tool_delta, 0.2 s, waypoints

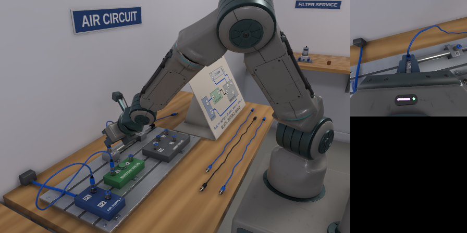R -209 430 765, -57 69 44, 62 1 78, 10. Base. Camera 516, 0 41 91, 100 0 0

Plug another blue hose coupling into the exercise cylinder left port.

R493500507500498500490 B500500500
